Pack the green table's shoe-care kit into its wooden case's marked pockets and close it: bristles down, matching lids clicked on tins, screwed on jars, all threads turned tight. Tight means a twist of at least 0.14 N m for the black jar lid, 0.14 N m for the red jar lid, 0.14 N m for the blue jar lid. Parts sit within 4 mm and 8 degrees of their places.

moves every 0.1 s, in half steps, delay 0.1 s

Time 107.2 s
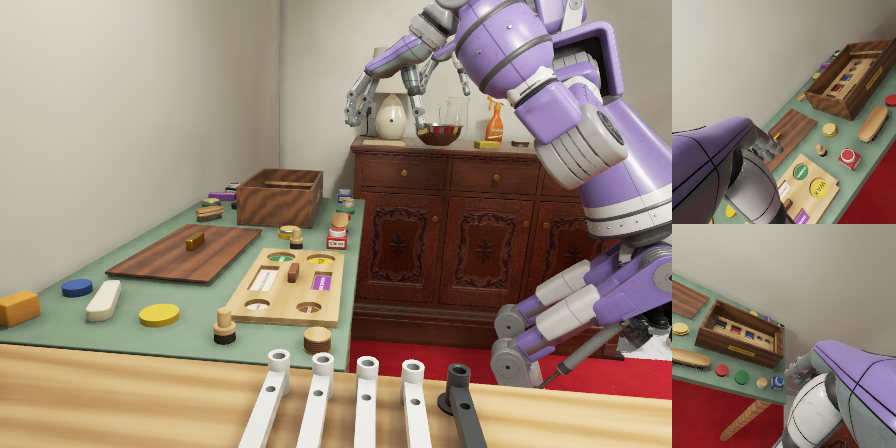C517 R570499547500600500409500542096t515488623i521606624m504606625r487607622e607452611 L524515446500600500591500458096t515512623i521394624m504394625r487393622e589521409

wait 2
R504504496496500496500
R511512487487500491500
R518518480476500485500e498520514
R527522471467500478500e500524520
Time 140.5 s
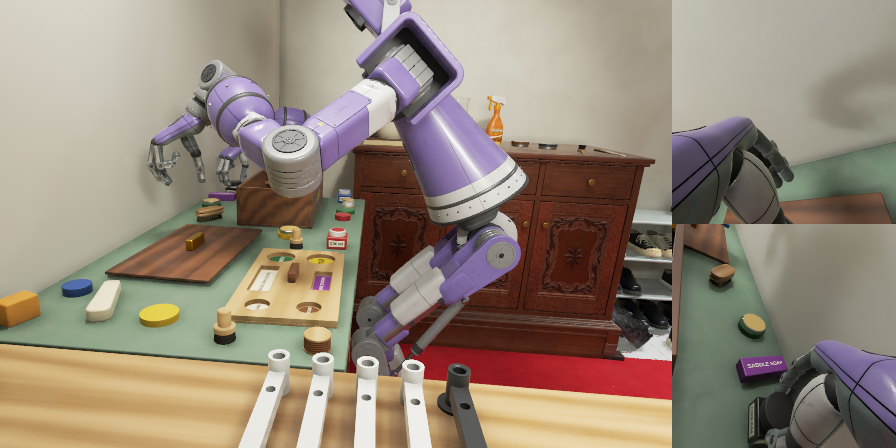C517 R422574605498600501422499437036t514522624i524572625m507572625r490543555e511532639 L418550483501600503596498527053t515505624i521438626m504437625r490459566e484533435

R502510498500600500500
R502510498500600500500
R502510498500600502500
R502510498500600502500
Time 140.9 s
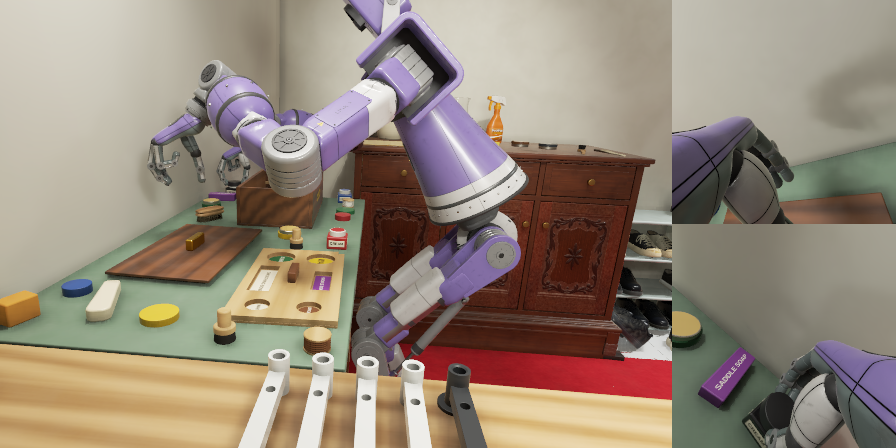C517 R422574605499600501401499512036t515522624i524572625m507572625r490543555e512540635 L418550483501600503596498527053t515505624i521438626m504437625r490459566e484533435

R500510498500602500500
R500510498500604498500
R500510498502602498500
R500510498502596498500
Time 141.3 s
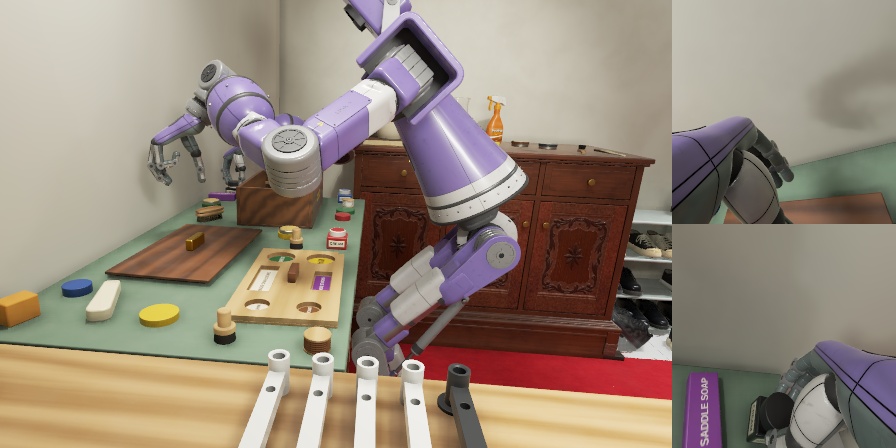C517 R422574605499600501427499569036t515521624i524572625m507572625r490543555e504546624 L418550483501600503596498527053t515505624i521438626m504437625r490459566e484533435

R500508498502572500500t504518496m499492498e453500444
R495504490502540500500e458456505
R498504494502526500500e456414550
R502504506500526498500e460406551
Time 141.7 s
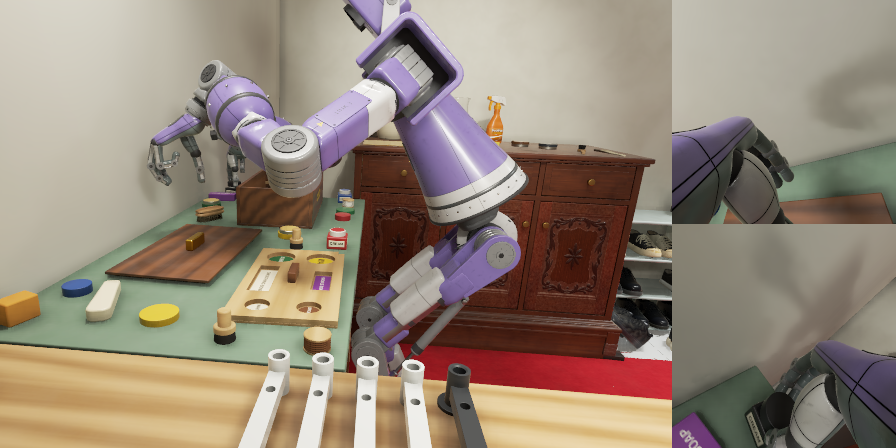C517 R421574604500600502470498595036t515522624i524572625m506572625r490543555e494544614 L418550483501600503596498527053t515505624i521438626m504437625r490459566e484533435

R505502510500518498500e478442528
R502502506500508498500
hold
hold
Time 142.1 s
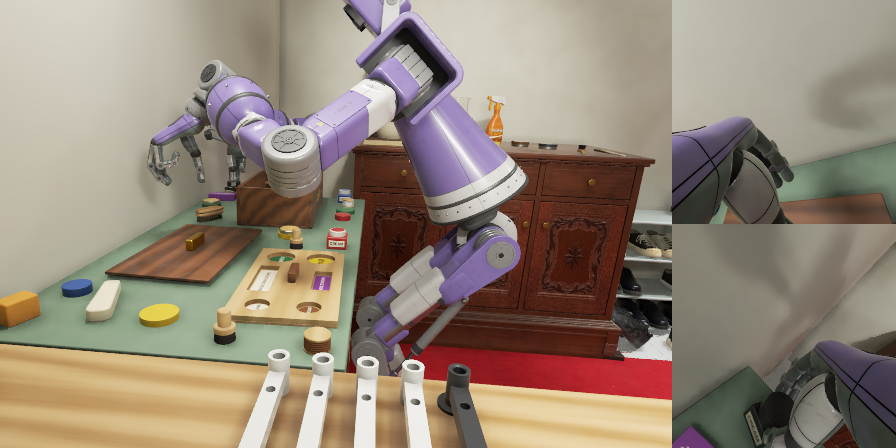C517 R422574605500600502481498598036t517522624i524573625m506572625r490543555e488532621 L418550483501600503596498527053t515505624i521438626m504437625r490459566e484533435

Rt500513497i499494499m500494498
R502502502500498500500t500504500i500498500m500498500
Rt500499500i500501500m500501500
R500502500500502500500t500499500i500501500m500501500
R500500500t500499500i500502500m500502500
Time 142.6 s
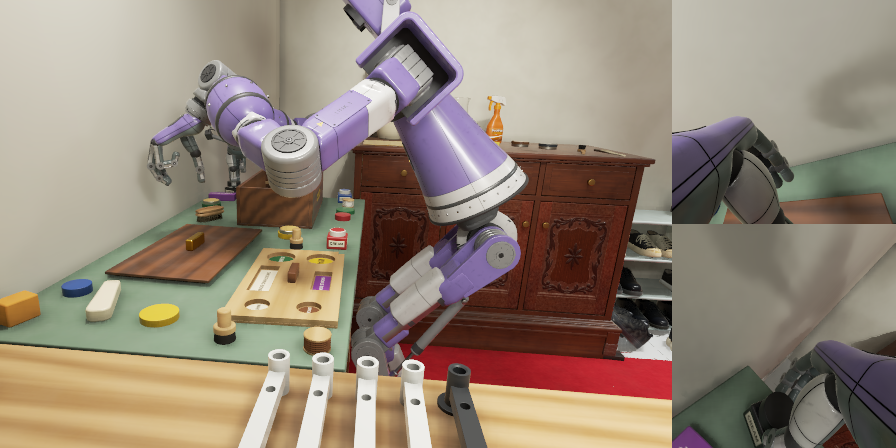C517 R422574605500600502481498598038t517520625i524573625m506572625r490543555e489532622 L418550483501600503596498527053t515505624i521438626m504437625r490459566e484533435

R500498500500498500500t500498500i500502500m500503500
R500496500500480500500t500494500i500505500m500506500r500499502
R500496500500458500500t499495500r500499505
R500498502500432500500r500498507
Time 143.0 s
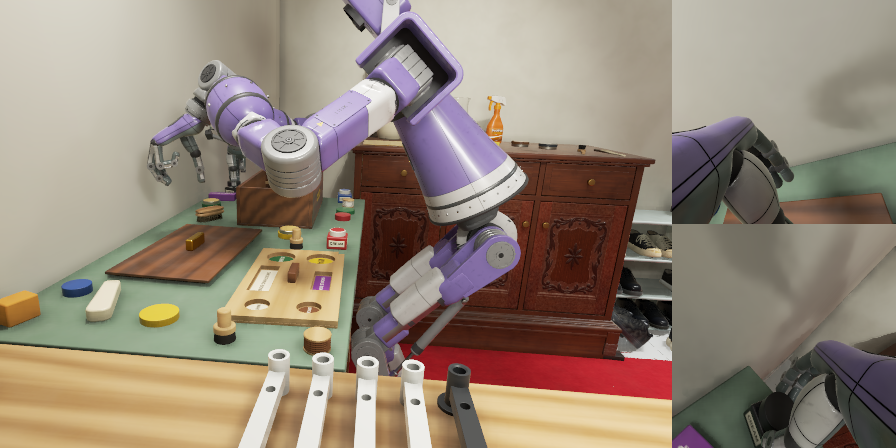C517 R422574605500600502477498597044t517517624i524576625m506576625r490543556e489531622 L417550483501600503596498527053t515505624i521438626m504437625r490459566e484533435

R500500502498412500500t499499500r500498506e554474570
R500500502498404498500r500499505
R500498502498402498500t499500500m501500500
R500500500498400500500r500500502
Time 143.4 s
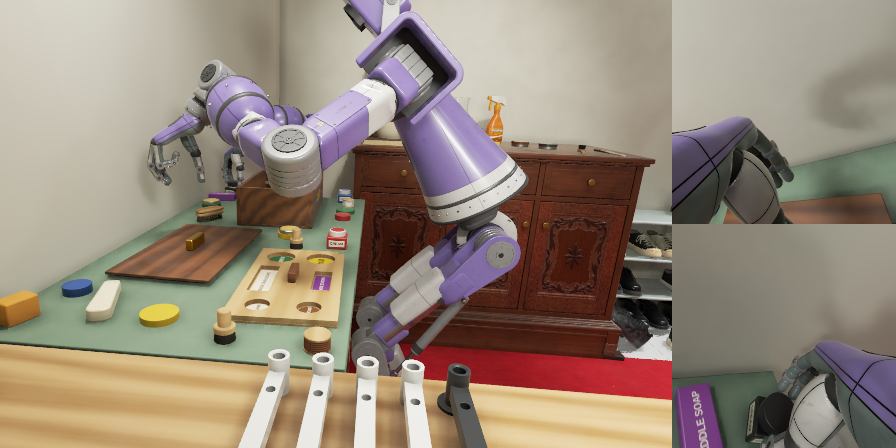C517 R422573605500600502427499569050t516514624i524579625m506579625r490540564e499527635 L418550484501600503596498527053t515505624i521438626m504437625r490459566e484533435

R500500500498398500500e554460552
R500498500498400500500r500500501
R498498502498400500500
R498498502498408500500e509470515
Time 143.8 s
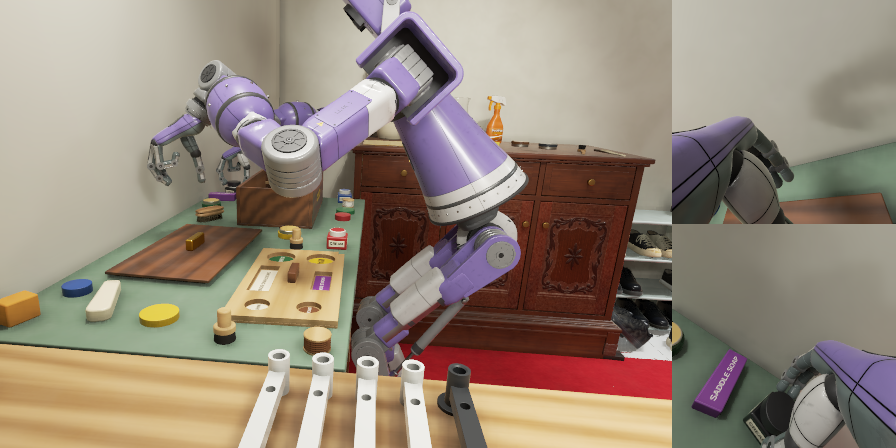C517 R422574605500600502400500503050t515514624i524579625m507579625r490540566e509520645 L418550483501600503596498527053t515505624i521438626m504437625r490459566e484533435

R496498502496412500500
R496496500498414500500
R496498498498414500500
R498498498498412498500
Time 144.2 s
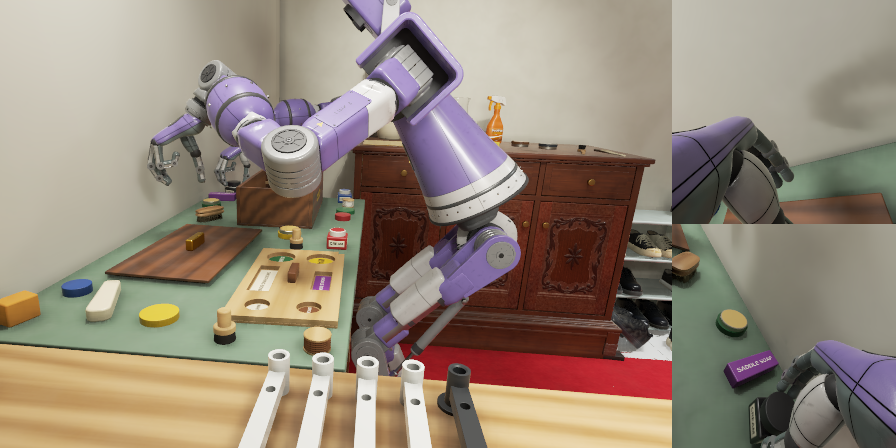C517 R422573605500600501418500442050t515514624i524579625m507579625r490540566e509516646 L418550483501600503596498527053t515505624i521438626m504437625r490459566e484533435

R498498498500408498500
R500498498500410500500
R500500498500424500500
R500500500500448500500
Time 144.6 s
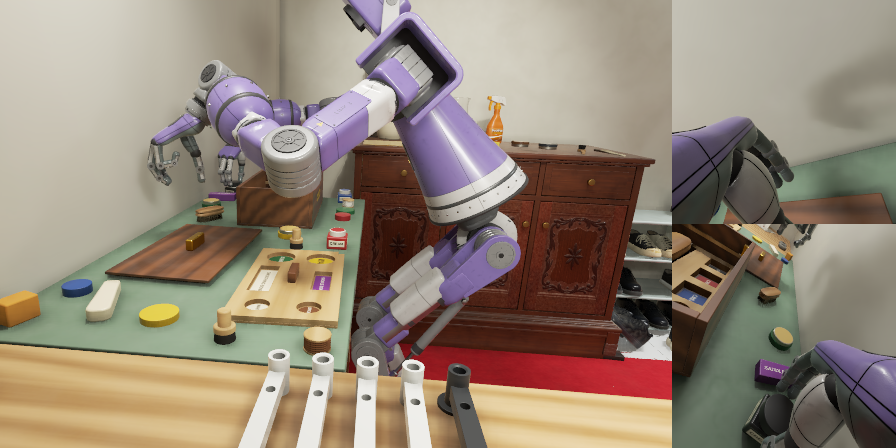C517 R422573605500600500469500405050t515514624i524579625m507579625r490540566e498519638 L417550483501600503596498527053t515505624i521438626m504437625r490459566e484533435

R500500500502474498500
hold
hold
hold
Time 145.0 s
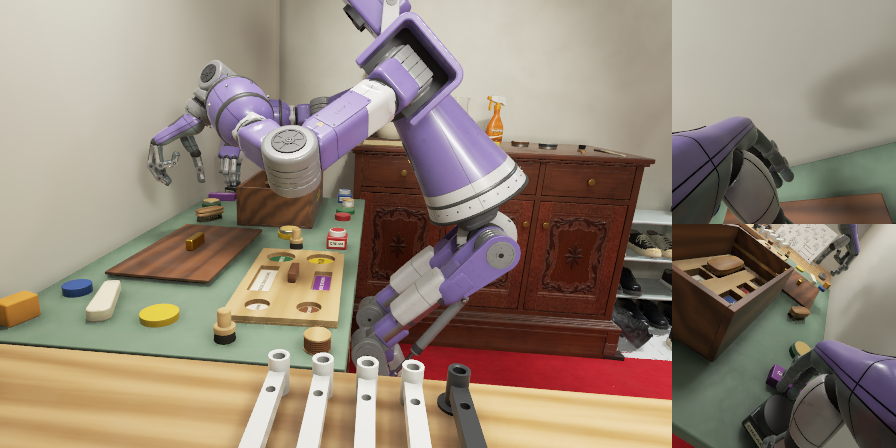C517 R421573605500600500493500400050t515514624i524579625m507579625r490540566e492519633 L417550483501600503596498527053t515505624i521438626m504437625r490459566e484533435

hold
Rt500502500i500499500m500499500
R500500502500498500500t500505500i500495500m500495500
R500500502500500500500t500505500
Rt500505500i500495500m500495500
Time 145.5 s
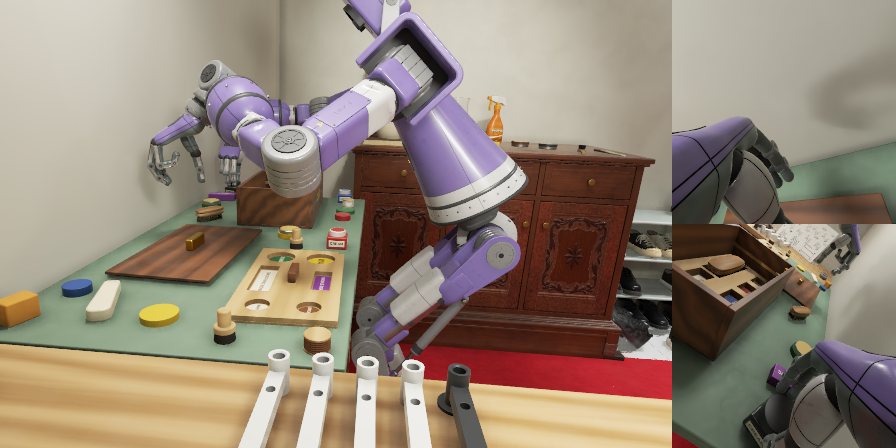C517 R422573605500600500493500400045t515517625i524576625m507577625r490540566e492519633 L417550483501600503596498527053t515505624i521438626m504437625r490459566e484533435

Rt500504500i500496500m500496500
Rt500504500i500496500m500496500
Rt500501500i499500500m499500500
R500502500t500507499i499498500m500498500r500500499
R500506500t501514497i499495499m500495498r500500497
R500510500500504500500t501518496i499492499m500492498e504498504
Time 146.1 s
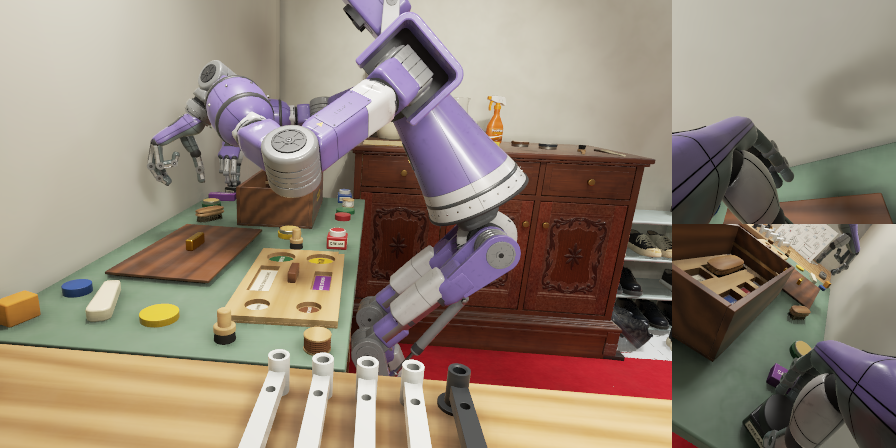C517 R422573605500600501492501400038t515520625i523573625m506573625r490540565e492519633 L418550483501600503596498527053t515505624i521438626m504437625r490459566e484533435

R500510500500520500500r500500497e519498517
R500508500500542500500t501517496i499491498m500491498r500500497
R500508500500568500500
R500508502500588500500r500500497
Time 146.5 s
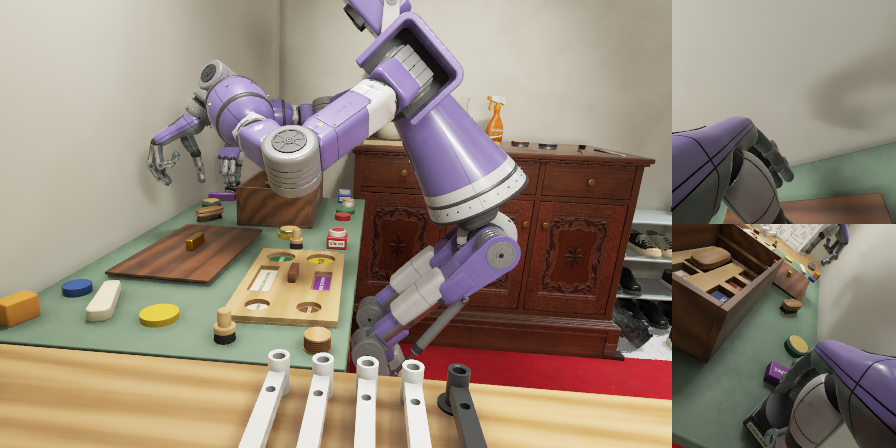C517 R421574605500600501472501404036t515521624i524572625m506572625r490541561e498518639 L418550483501600503596498527053t515505624i521438626m504437625r490459566e484533435

R502508502500592500500
R502508502500592502500m499492498r500501497
R502508502500586502500
R502510500498584500500
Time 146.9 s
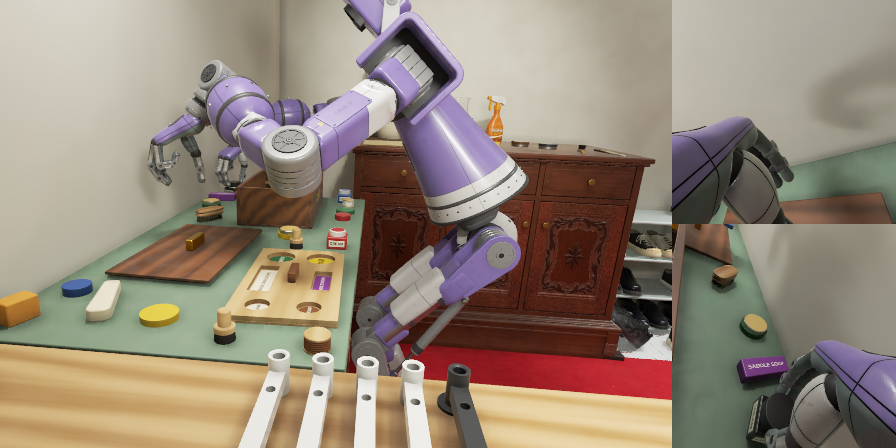C517 R421574605500600501425501434036t515521624i524572625m506572625r490541559e507517645 L418550483501600503596498527053t515505624i521438626m504437625r490459566e484533435

R502510500498588500500r500501498
R502510502500590500500
R502510502500596500500
R502510502500598500500
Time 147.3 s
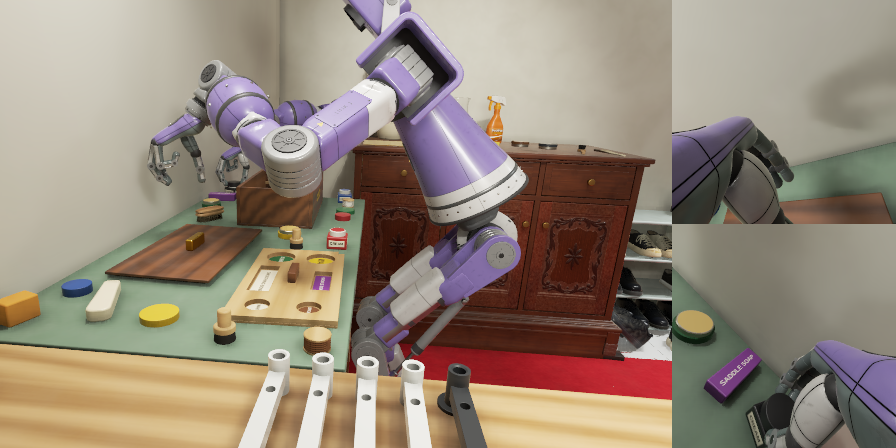C517 R421574605500600500400500490036t515521624i524572625m506572625r490542556e510518646 L418550483501600503596498527053t515505624i521438626m504437625r490459566e484533435

R502510502500602500500
R502510502502602498500e444534448
R502510502502602498500e439530439
R502510500502600498500e438530433
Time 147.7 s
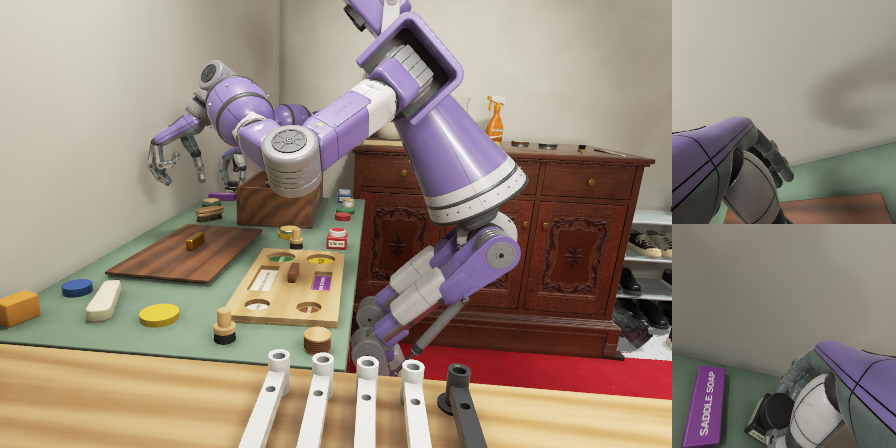C517 R421574605499600499418500558036t515521624i524572625m506572625r490542556e502525638 L418550483501600503596498527053t515505624i521438626m504437625r490459566e484533435

R502510500502596500500e442528430
R504506500502580498500
R504502500502554498500
R504502500502528498500
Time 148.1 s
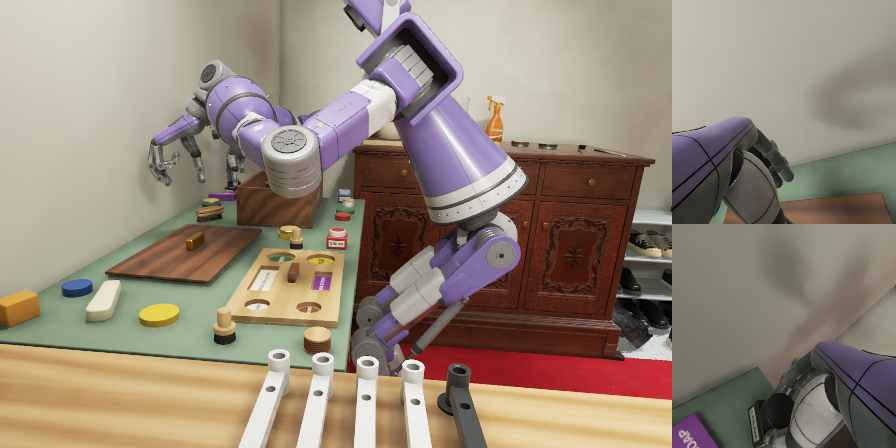C517 R421574605500600500474500597036t515521624i524572625m506572625r490542556e489530624 L417551483501600503596498527053t515505624i521438626m504437625r490459566e484533435

hold
R500504500500502500500
hold
hold
R500502500500498500500t501511498i499494499m500495498r500501500
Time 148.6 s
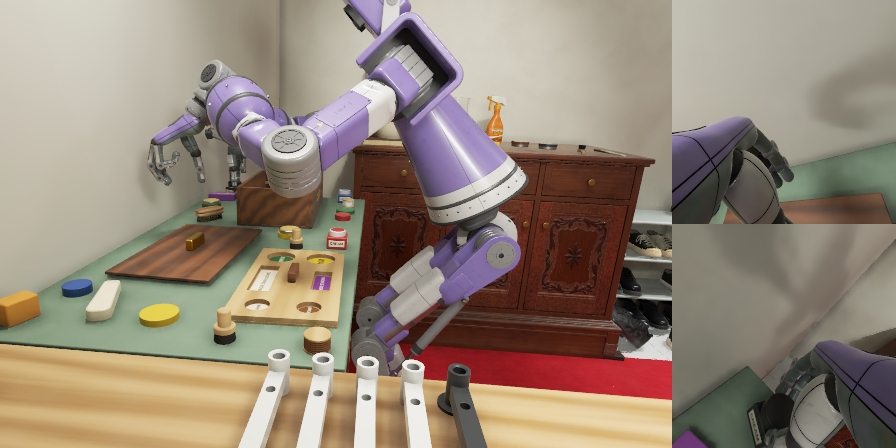C517 R422574605500600500482500598036t515521624i524572625m506572625r490542556e489530623 L418550483501600503596498527053t515505624i521438626m504437625r490459566e484533435

Rt500503500i500499500m500499500r500501500
Rt500499500i500501500m500501500r500499500
Rt500499500i500501500m500501500r500499500
R500500500t500498500i500502500m500502500
R500498500500498500500t500498500i500502500m500503500
R500496500500482500500t500495500i500505500m500506500r500499502
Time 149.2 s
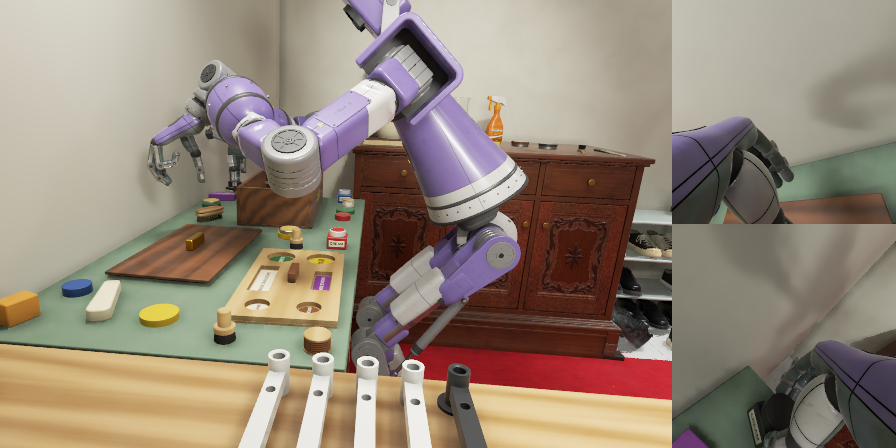C517 R422574605500600500481500598041t514519624i524575625m506574625r490542556e489530623 L417550483501600503596498527053t515505624i521438626m504437625r490459566e484533435

R500496500500460500500r500499505
R500498502500432500500r500499508
R500500502500412500500m501501500r500499506e551474566
R500500500500402498500t501499500r500499505
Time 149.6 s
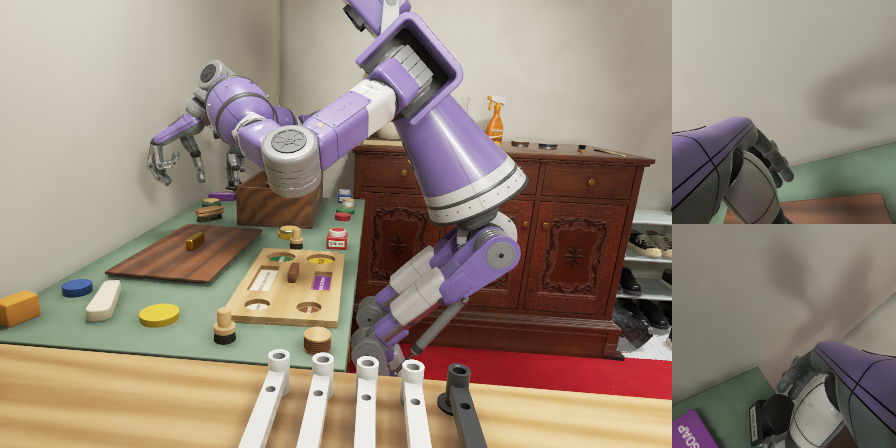C517 R422573605500600501448499585050t514514624i524579625m506580625r490541562e496527632 L417550483501600503596498527053t515505624i521438626m504437625r490459566e484533435

R500500500500400498500i500501500
R500500500498398500500r500500502
R502500500498400500500e554462548
R502498500498404500500
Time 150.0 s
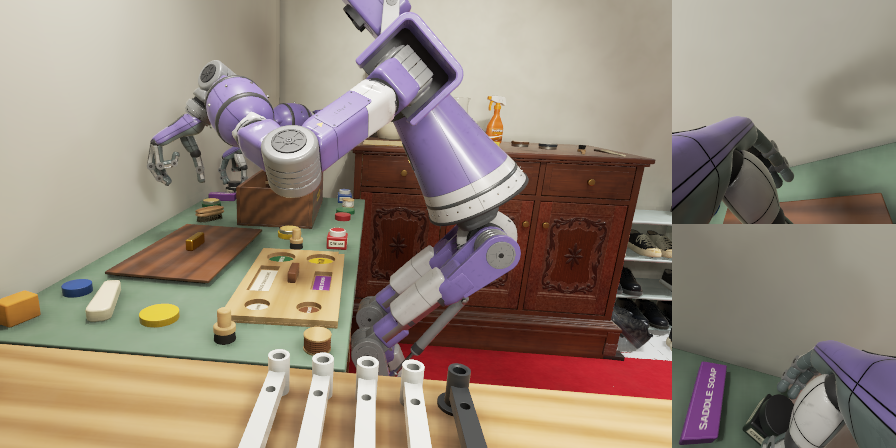C517 R422574605500600501405500530051t515514624i524580625m507580625r490540566e507521643 L417550483501600503596498527053t515505624i521438626m504437625r490459566e484533435

R500498500498404500500
R500500500498408500500e509470515
R498498502498414500500
R498498502498416500500
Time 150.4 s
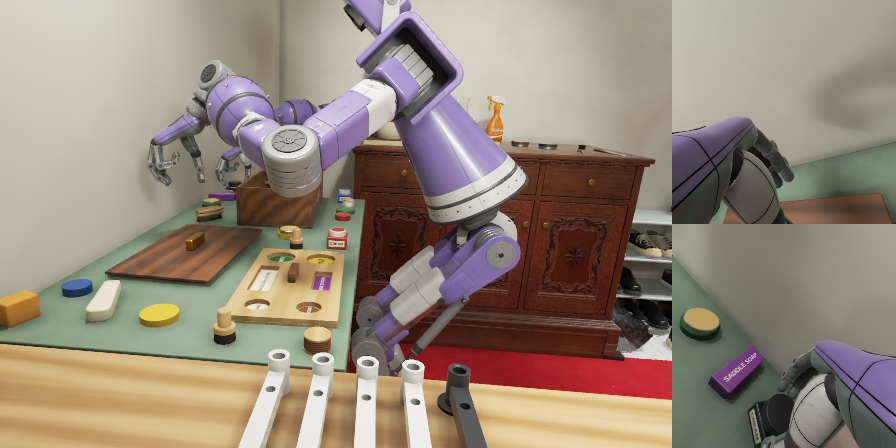C517 R422574605501600502404501471051t515514624i524580625m507580625r490540566e510516647 L418551483501600503596498527053t515505624i521438626m504437625r490459566e484533435

R498498500496414500500
R498498500498412500500
R500500500500408500500
R500500500500408500500
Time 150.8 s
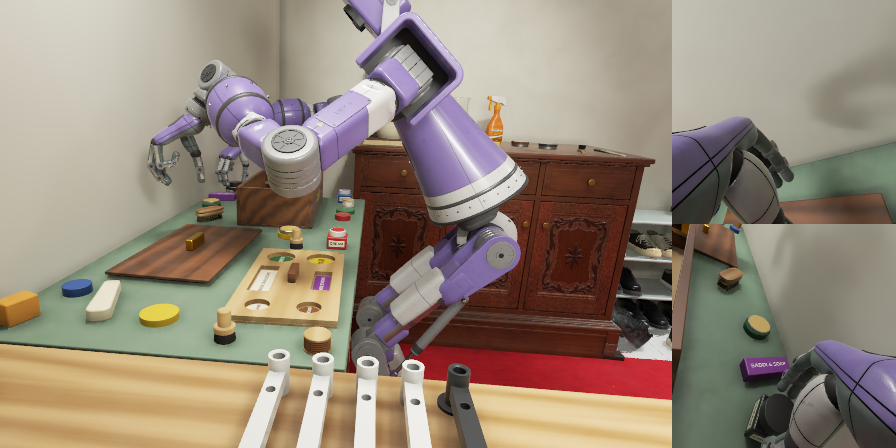C517 R422573606500600501446501416051t515514624i524580625m507580625r490540566e502517642 L418550483501600503596498527053t515505624i521438626m504437625r490459566e484533435

R500500498500424500500
R500498498500446500500
R500500500500472498500
R500500502
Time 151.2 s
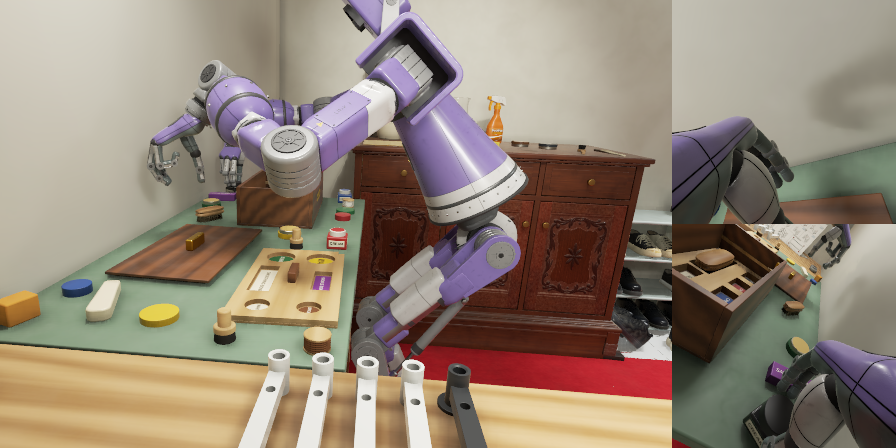C517 R422573605499600500491500400051t515514624i524580625m507580625r490540566e493518634 L417550483501600503596498527053t515505624i521438626m504437625r490459566e484533435

hold
hold
hold
Rt500501500i500499500m500499500
R500500500502498500500t500505500i500495500m500495500
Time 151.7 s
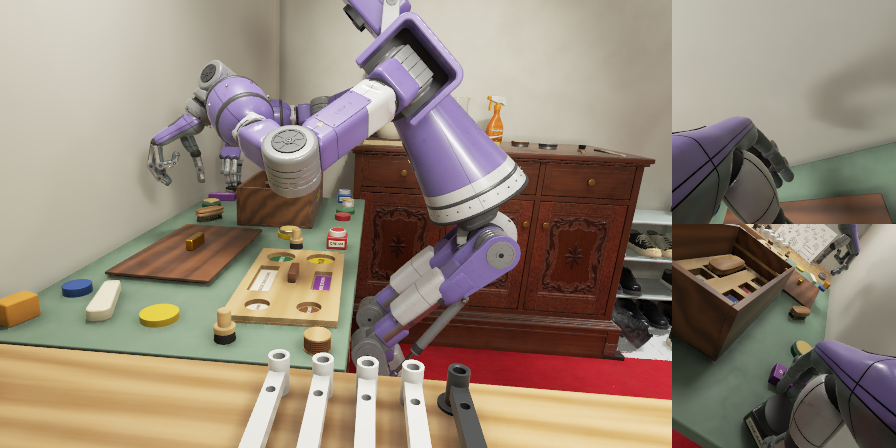C517 R422573605500600500492500400051t515514624i524580625m507580625r490540566e492518634 L417550483501600503596498527053t515505624i521438626m504437625r490459566e484533435

hold
R500500500500500500500t500505500i500495500m500495500
Rt500504500i500496500m500495500
R500500500500502500500t500504500i500496500m500495500
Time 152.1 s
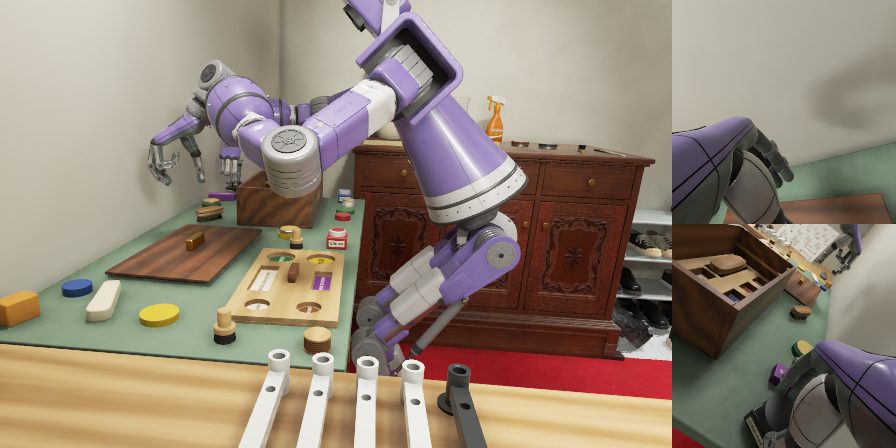C517 R422573605500600500493500400041t515519624i524574625m507574625r490540566e492518634 L417550483501600503596498527053t515505624i521438626m504437625r490459566e484533435

Rt500499500i500496500m500501500
R500502500t500501500i500501500m500499500
R500506500t500508499i500498500m500496499r500500499
R500510500500504500500t501516497i499495499m499493498r500500497
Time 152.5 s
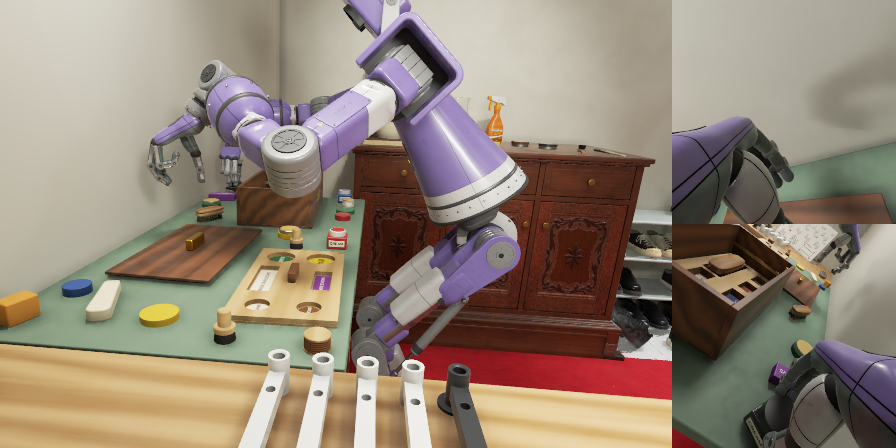C517 R422574605500600501492501400040t515518625i524573625m507573625r490540566e492518634 L418550483501600503596498527053t515505624i521438626m504437625r490459566e484533435

R500508500500520500500t501518496i499492498m499492497e517498515
R500506500500540500500r500500497e532496530
R500506500500568500500t501517497i499493499m500491498r500500497
R500506500500588500500
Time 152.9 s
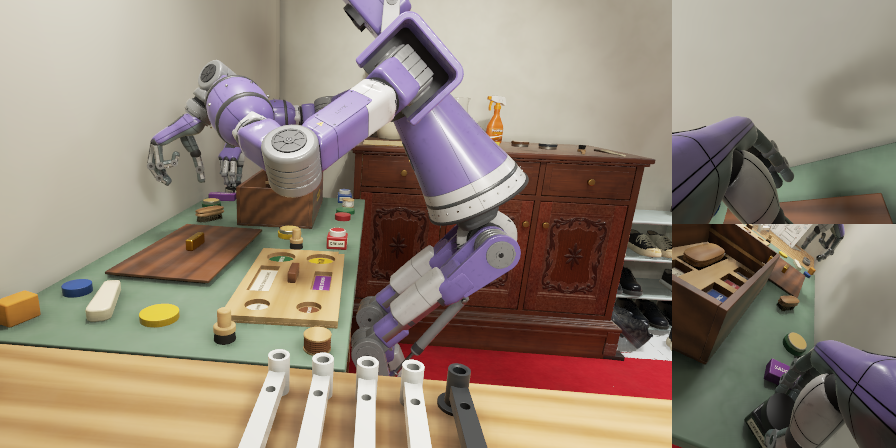C517 R422574605500600501473501404035t515521624i524571625m506572624r490540562e496518637 L417550483501600503596498527053t515505624i521438626m504437625r490459566e484533435

R500506502500594502500r500500497
R500506502500588502500i499492499
R500508500498584500500r500501497
R500508500498584500500
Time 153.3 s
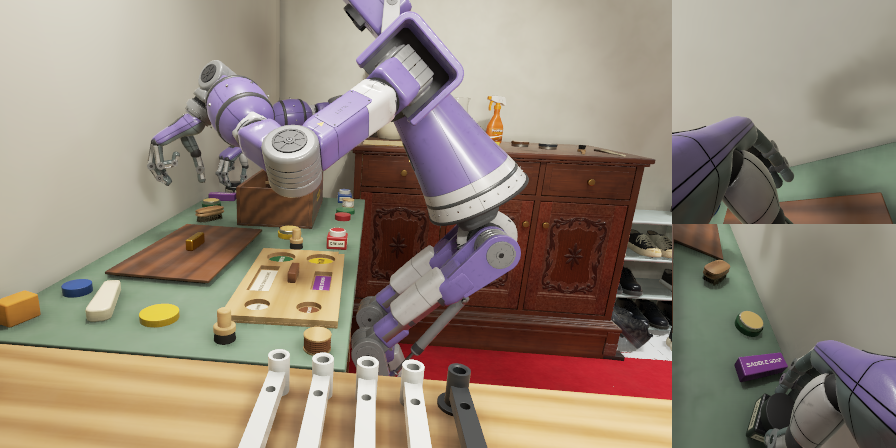C517 R422574605500600501421501439035t515521624i524571625m506572625r490540559e507516645 L418550483501600503596498527053t515505624i521438626m504437625r490459566e484533435

R502508500500586500500
R502508500500590500500t502517496r500501498
R500508500500596500500
R500508500500600500500
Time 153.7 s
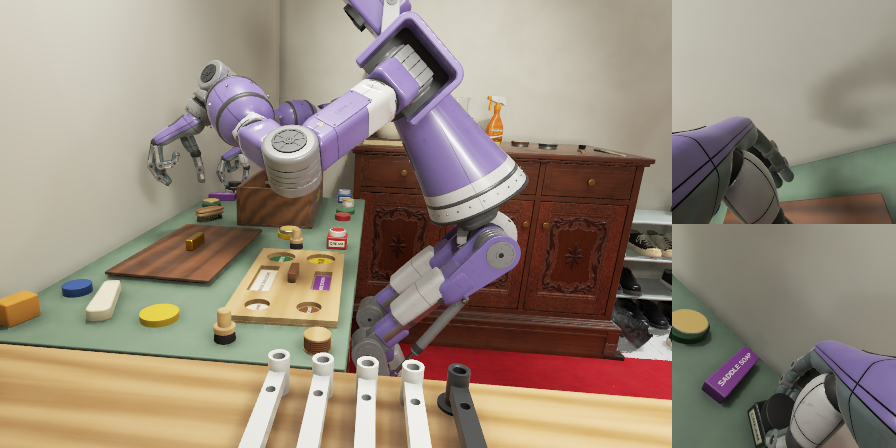C517 R422574605500600500400500496035t514521624i524571625m506572625r490542557e510517646 L418550483501600503596498527053t515505624i521438626m504437625r490459566e484533435

R500508500502602500500t503517496r500501499
R500508500502600500500
R502508500502602500500e439532441
R502508500502602500500e439528435
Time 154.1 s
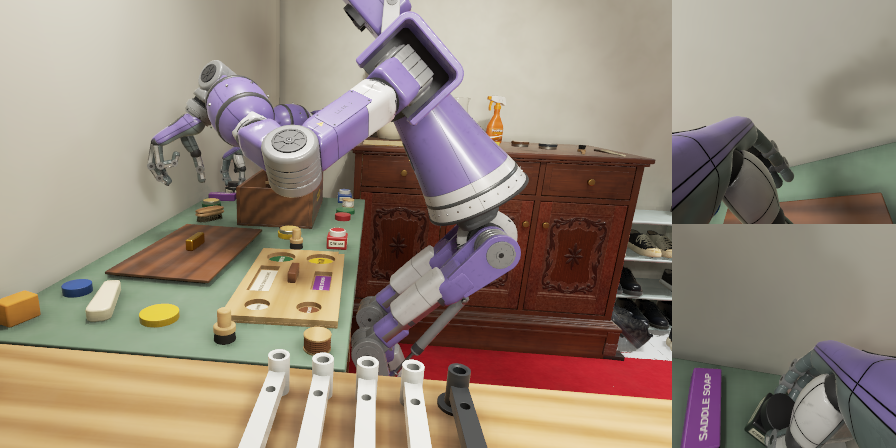C517 R421575605500600500422500563035t515521624i524571625m506572625r490543555e502524639 L418550483501600503596498527053t515505624i521438626m504437625r490459566e484533435

R502508500502596500500e442526430
R502504498502578498500e455520439
R502502498500558498500
R502502498500530500500
